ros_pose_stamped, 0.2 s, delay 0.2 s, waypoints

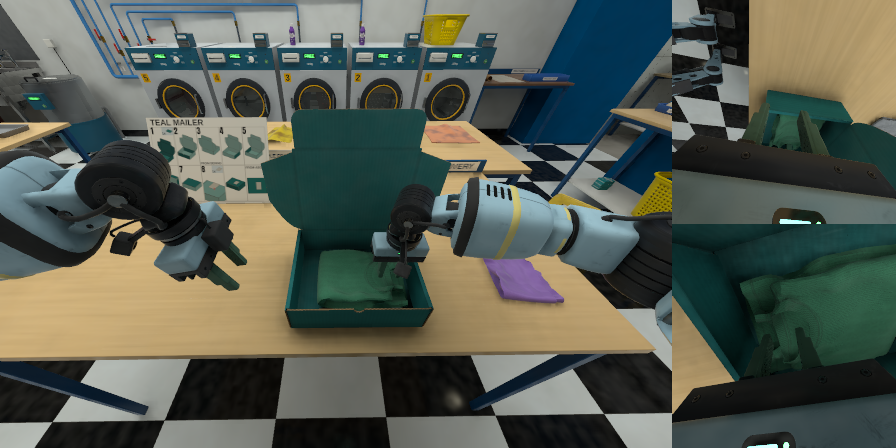R 524 -133 53, 6 4 -100, -1 100 4, 32. L 433 181 179, 9 -25 -96, 100 0 9, 40. Base. Head 0 42. Camera 191 0 513, 74 0 -67, 0 -100 0
right_pose: {position: {x: 0.5242, y: -0.1327, z: 0.0531}, orientation: {x: -0.006, y: 0.999, z: 0.020, w: 0.029}}
right_gripper: {position: 0.0323}
left_pose: {position: {x: 0.4329, y: 0.1814, z: 0.1794}, orientation: {x: 0.703, y: 0.698, z: -0.060, w: 0.121}}
left_gripper: {position: 0.0398}
base: {forward: 0.0000, left: 0.0000, turn_left: 0.000}
head: {pan: -0.001, tilt: 0.734}

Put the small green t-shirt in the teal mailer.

right_pose: {position: {x: 0.5242, y: -0.1327, z: 0.0411}, orientation: {x: -0.006, y: 0.999, z: 0.022, w: 0.030}}
left_pose: {position: {x: 0.4335, y: 0.1822, z: 0.1794}, orientation: {x: 0.707, y: 0.694, z: -0.057, w: 0.121}}
base: {forward: 0.0000, left: -0.0003, turn_left: 0.000}
head: {pan: -0.005, tilt: 0.729}
